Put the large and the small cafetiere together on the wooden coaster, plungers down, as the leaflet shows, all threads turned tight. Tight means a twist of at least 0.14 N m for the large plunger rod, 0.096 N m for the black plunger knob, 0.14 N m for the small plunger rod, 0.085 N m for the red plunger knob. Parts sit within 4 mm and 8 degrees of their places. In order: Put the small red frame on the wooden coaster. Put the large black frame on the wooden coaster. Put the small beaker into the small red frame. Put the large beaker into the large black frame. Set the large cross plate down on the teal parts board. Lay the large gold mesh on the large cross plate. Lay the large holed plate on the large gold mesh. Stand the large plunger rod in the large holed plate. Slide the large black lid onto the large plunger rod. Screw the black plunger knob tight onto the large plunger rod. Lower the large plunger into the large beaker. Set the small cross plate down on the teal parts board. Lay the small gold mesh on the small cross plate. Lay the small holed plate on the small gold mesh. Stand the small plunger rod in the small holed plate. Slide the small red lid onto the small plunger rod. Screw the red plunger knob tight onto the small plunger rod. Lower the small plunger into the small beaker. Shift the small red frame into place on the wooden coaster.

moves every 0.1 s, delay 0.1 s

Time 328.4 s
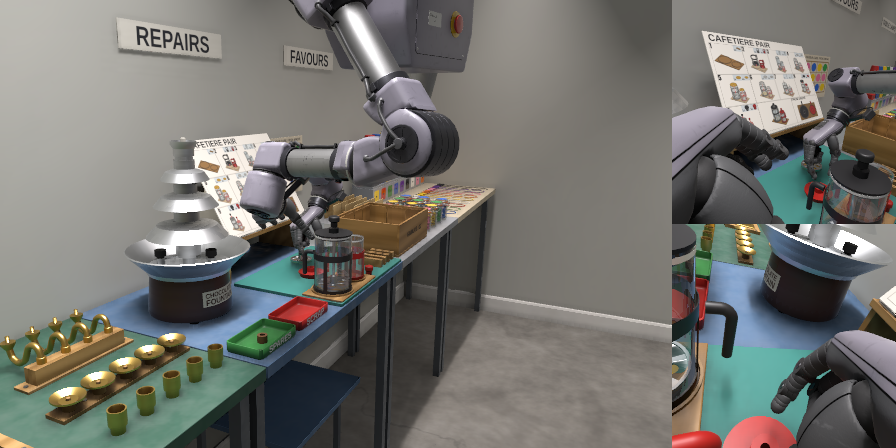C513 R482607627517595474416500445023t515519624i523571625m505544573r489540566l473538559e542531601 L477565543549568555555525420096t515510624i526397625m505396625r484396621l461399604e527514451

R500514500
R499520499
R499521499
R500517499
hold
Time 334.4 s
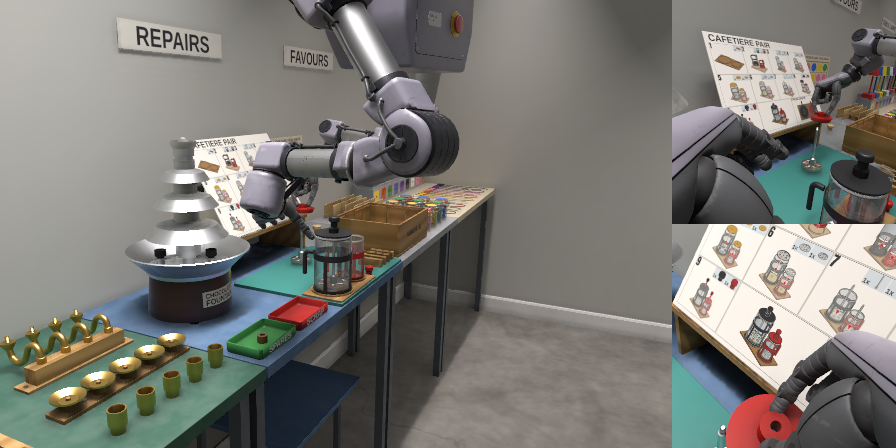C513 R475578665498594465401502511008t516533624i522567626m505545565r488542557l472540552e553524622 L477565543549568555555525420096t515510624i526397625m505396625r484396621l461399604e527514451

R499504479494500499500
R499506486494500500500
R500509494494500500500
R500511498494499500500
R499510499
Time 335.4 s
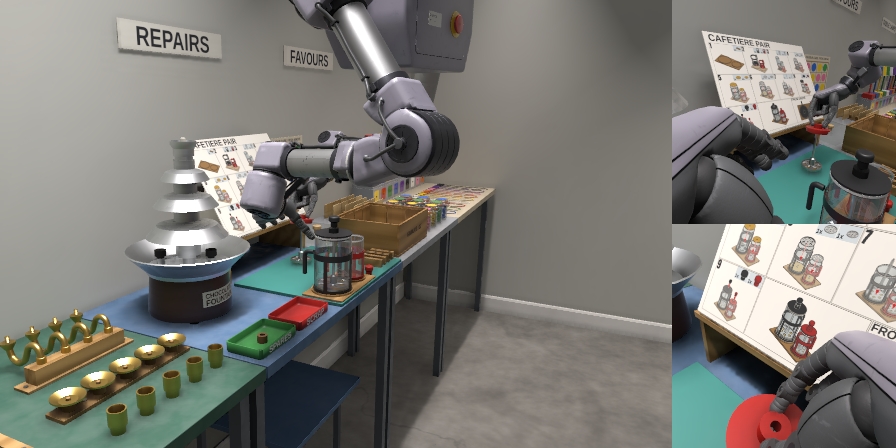C513 R475585658498588453401503510008t516533624i522567626m505545565r488542558l472540552e551525619 L477565543549568555555525420096t515510624i526397625m505396625r484396621l461399604e527514451

R500503499504500499500
R500501497507500499500
R499500496508500499500
R500501497508500499500
R500502497508500499500
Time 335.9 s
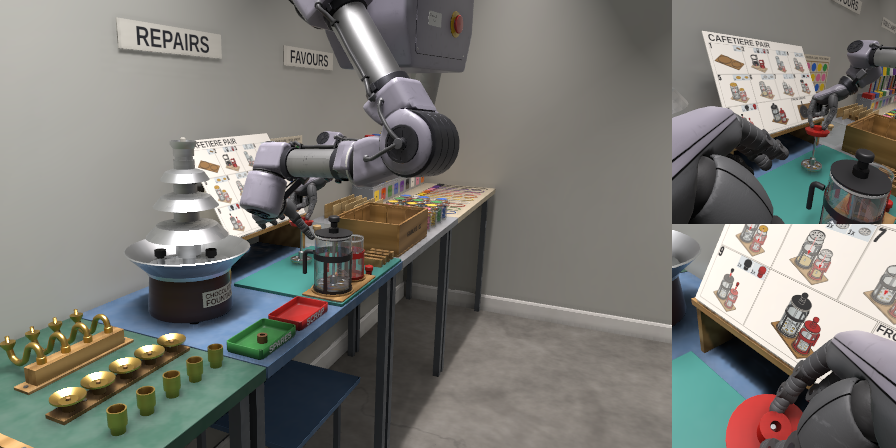C513 R475586657499593462401504511008t516533624i522567626m505545565r488542558l472540552e551527616 L477565543549568555555525420096t515510624i526397625m505396625r484396621l461399604e527514451

R500503496507500500500
R499502498505500500500
R500501499
hold
hold
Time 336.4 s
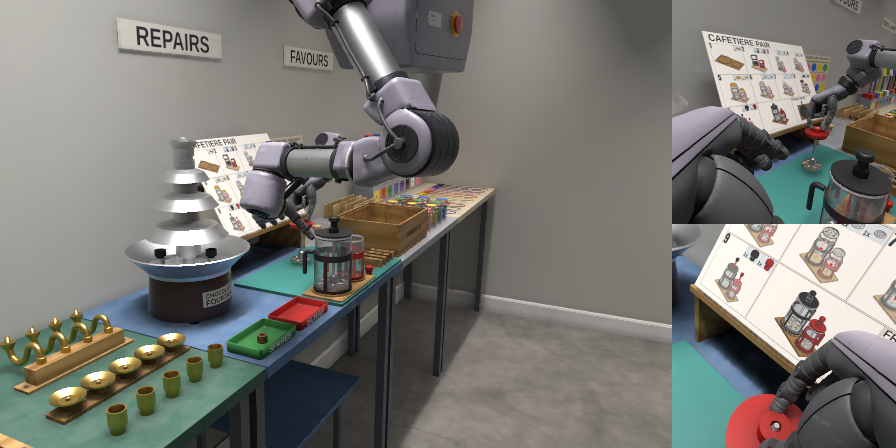C513 R475587656500596471401503511008t516533624i522567626m505545565r488542558l472540552e552529611 L477565543549568555555525420096t515510624i526397625m505396625r484396621l461399604e527514451

hold
hold
R500509500
R500520500500500501500
R500524500
R501524501500500501500
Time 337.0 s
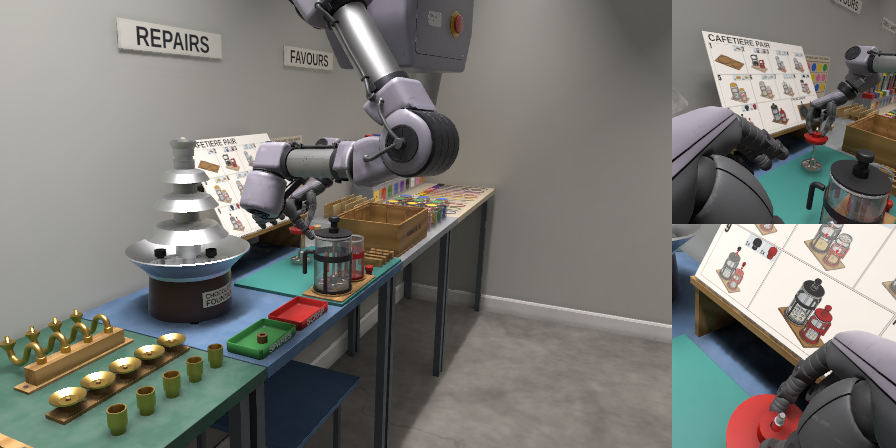C513 R474593656499595470401503511008t516533624i522567626m505545565r488542558l472540552e551529611 L477565543549568555555525420096t515510624i526397625m505396625r484396621l461399604e527514451

R500523501
R500523500500500501500
R500521499
R501517500t502508498i499491498
R500513500t501507498i499492498m500500499r500500499
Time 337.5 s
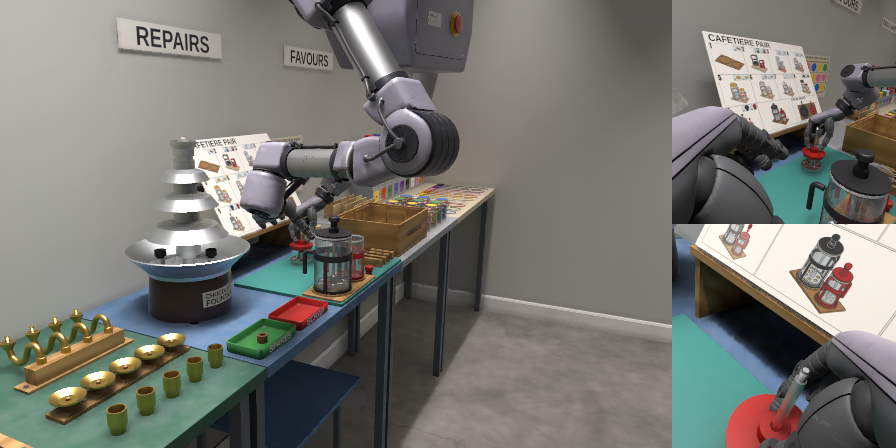C513 R475605656498595470401501511008t516533624i522567626m505545565r488542558l472540552e546528612 L477565543549568555555525420096t515510624i526397625m505396625r484396621l461399604e527514451

R500510500
Rm500499500
Rm500500501
hold
hold
Rt501504499i500496499
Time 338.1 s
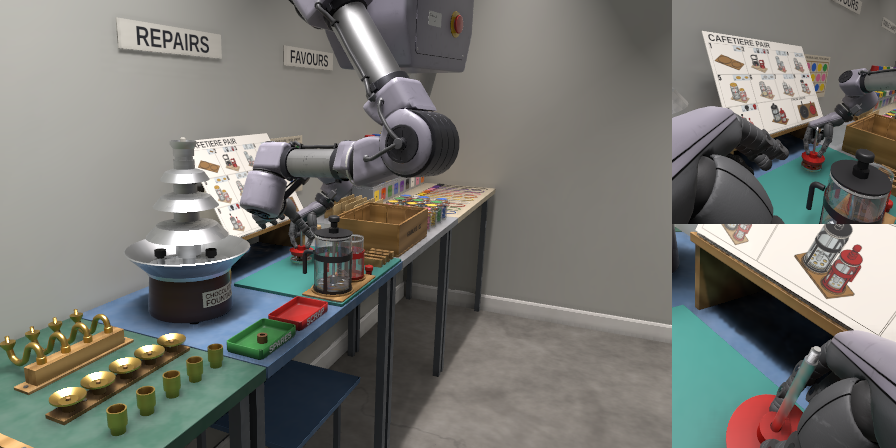C513 R475609656498595470401501511008t516533624i522567626m505545565r488542557l472540552e544528613 L477565543549568555555525420096t515510624i526397625m505396625r484396621l461399604e527514451

Rt500499500i500499500
Ri500501500
Rt500499500
Ri500501500
Rt500499500i500501500
Rt500495500i500505500m500499500
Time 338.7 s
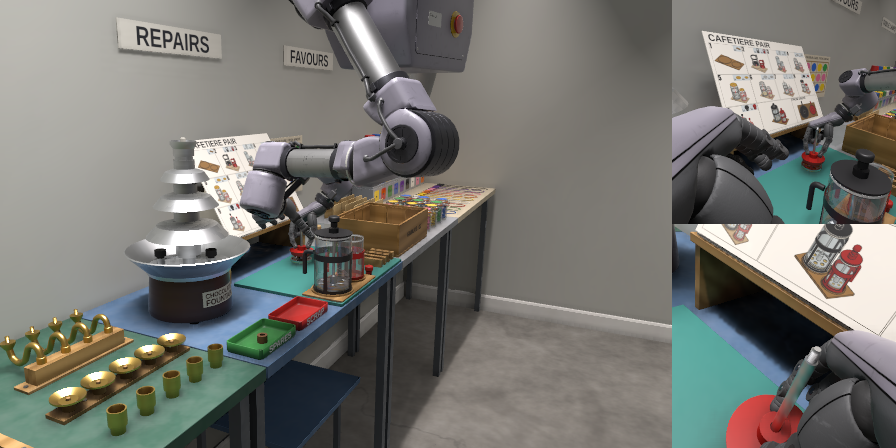C513 R475609656498595470401501511011t516531625i522569626m505545565r488542557l472540552e544528613 L477565543549568555555525420096t515510624i526397625m505396625r484396621l461399604e527514451

Rt500489500i501508500m500499504r500499504l500499503
Ri501506500m500500506r500499505l501498505
Rt499493500i500502500m500500506r500499506l501498506
Ri500499500m500500505r500499505
Ri500498500r500499504
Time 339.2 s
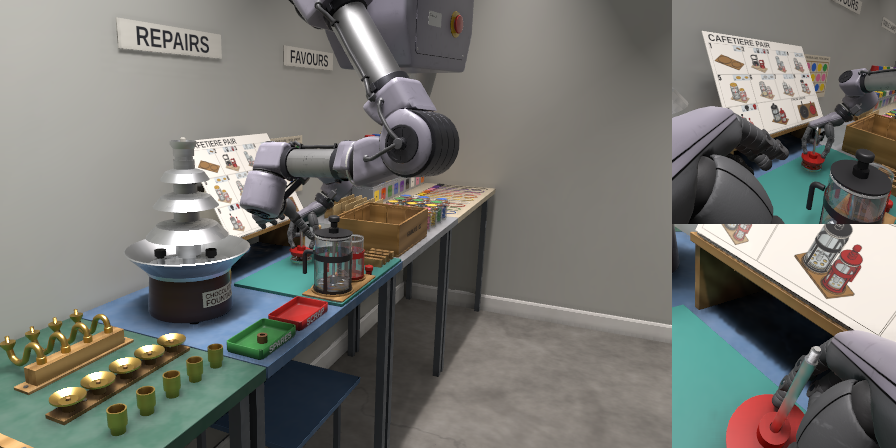C513 R475609656498595470401501511024t516520625i523575626m505544571r489541563l473538558e544528613 L477565543549568555555525420096t515510624i526397625m505396625r484396621l461399604e527514451

R500498505m500500502l500500501
R501495514
R502490521
R502485523
R502480523
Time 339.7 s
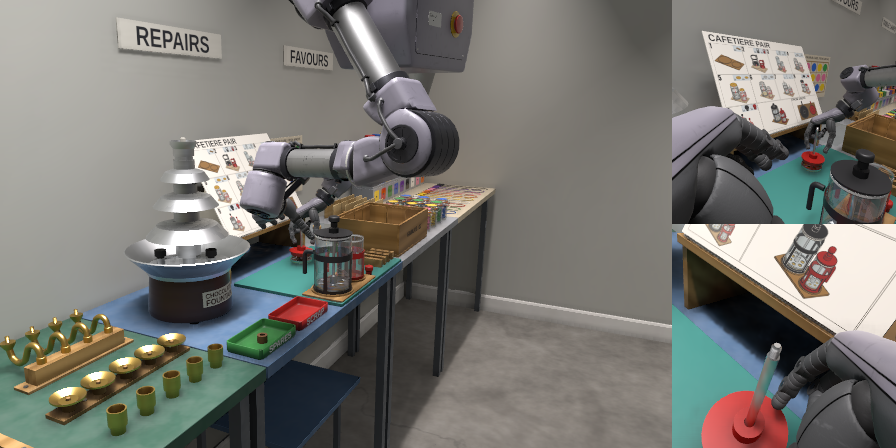C513 R475605663498595470401501511024t515519625i523574626m505544574r489540566l473538559e543526617 L477565543549568555555525420096t515510624i526397625m505396625r484396621l461399604e527514451

R502475523
R502477519
R501488509
hold
hold
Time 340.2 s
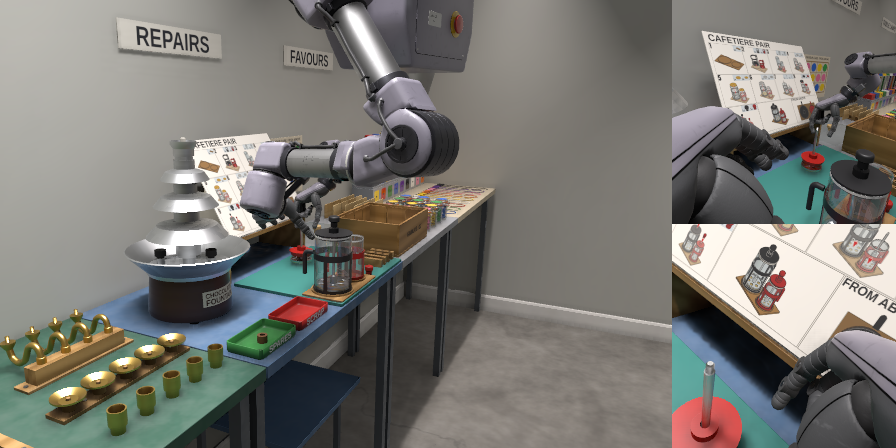C513 R477596671498595470401501511024t515519625i523574626m505544574r489540566l473538559e545523623 L477565543549568555555525420096t515510624i526397625m505396625r484396621l461399604e527514451

hold
hold
hold
R499501499
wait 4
Rt500496501i500505501m500500505
Rt500487501i501515502m500505523
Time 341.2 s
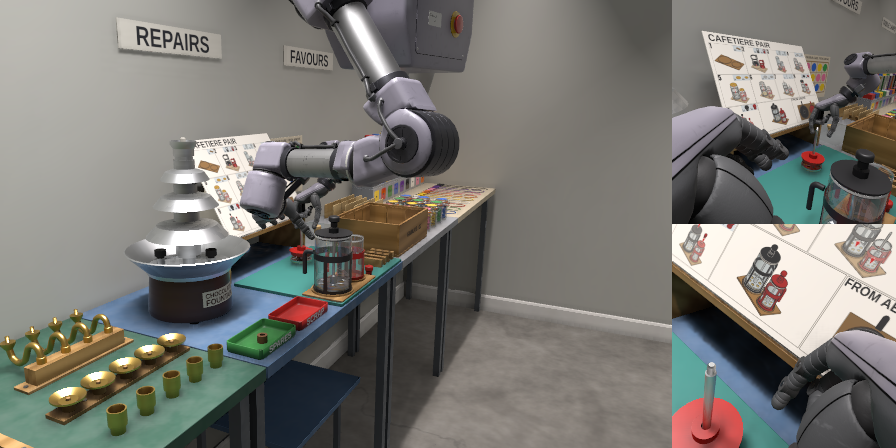C513 R476596671498595470401501511024t515519625i523574626m505544574r489540566l473538559e544523623 L477565543549568555555525420096t515510624i526397625m505396625r484396621l461399604e527514451

Rt500477500i502524500m500528544
Rt500474498i502523498m500552544
Rt500480497i502517497m500555528
Ri501509498m500539508
hold
